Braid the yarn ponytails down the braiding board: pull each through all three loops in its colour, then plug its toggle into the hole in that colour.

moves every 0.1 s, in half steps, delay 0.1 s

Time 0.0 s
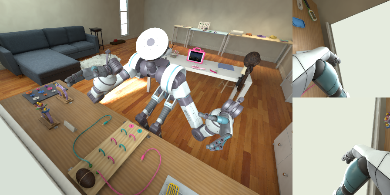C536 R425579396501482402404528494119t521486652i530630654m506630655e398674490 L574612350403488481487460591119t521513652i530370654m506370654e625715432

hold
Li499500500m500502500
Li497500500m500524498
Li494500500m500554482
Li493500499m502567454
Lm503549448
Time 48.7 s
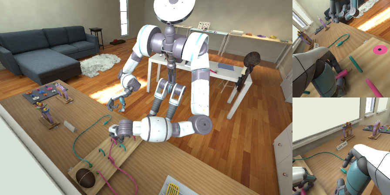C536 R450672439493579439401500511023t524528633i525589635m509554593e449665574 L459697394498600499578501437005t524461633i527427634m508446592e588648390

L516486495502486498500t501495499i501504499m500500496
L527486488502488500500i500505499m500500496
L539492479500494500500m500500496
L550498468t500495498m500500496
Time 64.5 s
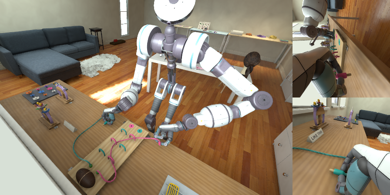C536 R431702438476593471422500563004t525539632i527572635m509554592e483683545 L530688381454556432583500444004t524461634i527429635m509444581e682618417

Rt500505499i501495498m500500496
Rm500500496
R498492498500494500500m500500496
R496474496500488500500e496500504
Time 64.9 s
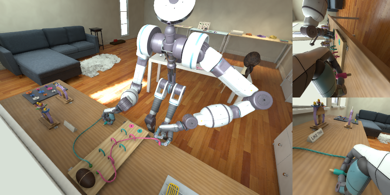C536 R431702437477593471422500562003t525539632i528571635m509554586e483683545 L530688381454556432583500444004t524461634i527429635m509444581e682618417

R491454493500480500500t500504499i500496499m500500496e504500502
R489444487500470500500t500502500i500498500m500500496e486496507
R480452475502458502500m500501497e451488516
R469468464502450502500m500501500e425480522 Lt500495498i500503499m500501501
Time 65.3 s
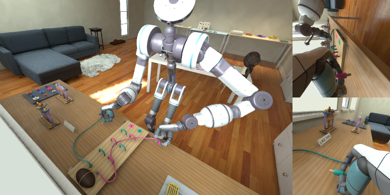C536 R429693435482593467412500547003t524539633i527571635m509554582e482682546 L530687380454556432583500444004t524461634i527429635m509444581e682618417

R462476455502442500500t501503499e413472523
R458480451504438498500t501504498i500497498m500501500e405466523
R458480449504434498500i500496498m500501498e401460521
R458480447502434498500t501505498e399454518
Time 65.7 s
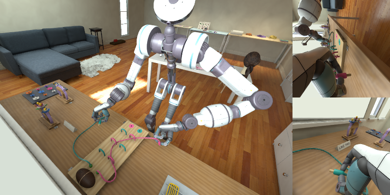C536 R422688425497594467400498506004t524539633i527571635m509555582e464677550 L530687380454556432583500444003t524460633i527428636m509445582e682618417

R462480445502434500500i501495498m500500498e401450511
R466482442502436500500e404446501
R471486438502436500500t501506498i501494498m500500499
R477486432502436502500
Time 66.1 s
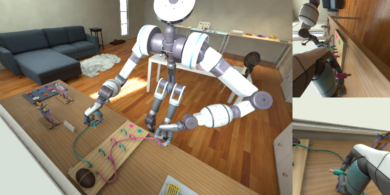C536 R415684413511596473409499459004t525539633i527571635m509555579e443667551 L530687381454556432583500444003t524460633i527428636m509445582e682618417

R486490427502434504500
R492494422500434506500
R498496420500436506500
R504498415502436506500
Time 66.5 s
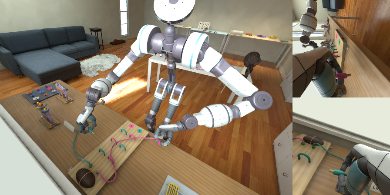C536 R413682397518597483439497421003t525539633i527571636m509556579e427656542 L530688380454556432583500444003t524460633i527428636m509445582e682618417

R507498411503436508500
R509500411501436508500
R509500411501436508500
R510500413503436508500
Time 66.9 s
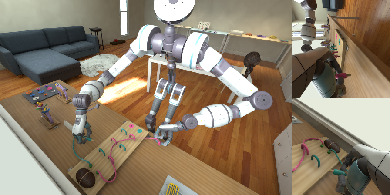C536 R415682379517598494483497402003t525539633i527571636m509556579e419647524 L530688380454556432583500444003t524460633i527428636m509445582e682618417

R514500419501438510500
R521502426501438510500
R527508438499436510500
R534510449497436510500
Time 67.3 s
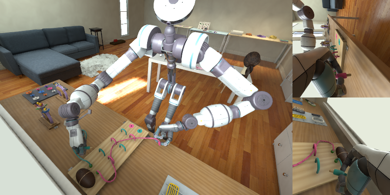C536 R418683363510599502530499404003t525539633i527571636m509556579e418638499 L530688380454556432583500444003t524460633i527428636m509445582e682619417

R539516465495438508500
R544518473495438508500
R541520481495446508500
R533520485494458506500
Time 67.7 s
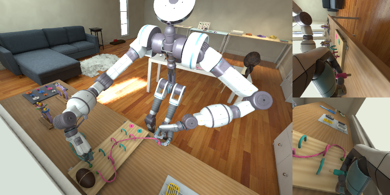C536 R426686355502600502569500428003t525539633i527571636m509556579e424633482 L530688380454556432583500444003t524460633i527428636m509445582e682618417

R520526495498472504500
R510530499500484502500
R502524502i501496498
R498512502t501504499i500497499
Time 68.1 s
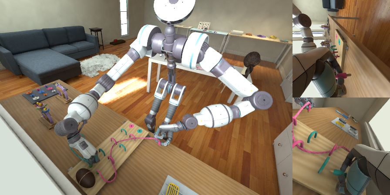C536 R430692354500600500581501442003t525539633i527571636m509556579e428632475 L530688380454557432583500444003t524460633i527428636m509445582e682618417

R500502500500500500500t501503499i500498499m500500501
Rm500499503
hold
Rm500499503
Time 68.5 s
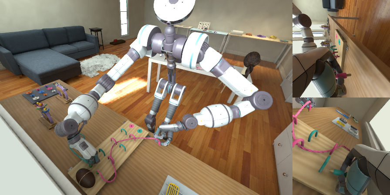C536 R430693354500600500582501442004t525539633i527571636m509555581e428632474 L530688380454556432583500444003t524460633i527428636m509445582e682618417

R506506506
R517512513
R523516518
R526516520498498498500
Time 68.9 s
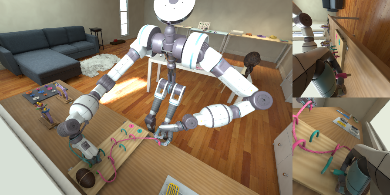C536 R433695356499600500582501442003t525539633i527572636m509554583e428634476 L530688380454557432583500444003t524460633i527428636m509445582e682618417

R524512522e494514527
R520508523e490512529
R516500521
R516506523m500500501
